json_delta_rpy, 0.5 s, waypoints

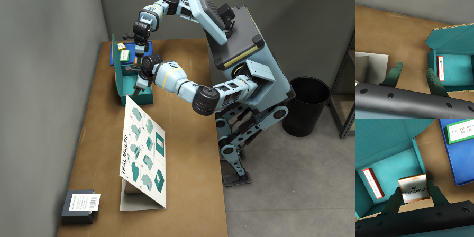R 580 -123 126, 17 -3 -99, -14 -99 0, 57. L 612 186 183, 48 -11 -87, -21 -98 1, 56. Base. Camera 524 1439 1323, -6 -68 -74, -99 13 -4

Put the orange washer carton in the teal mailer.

{"right": {"position": {"x": 0.2, "y": 24.7, "z": -92.6}, "rotation": {"roll": -0.1, "pitch": 0.0, "yaw": 7.2}, "grip": 0.50}, "left": {"position": {"x": 0.2, "y": -0.1, "z": 0.4}}}
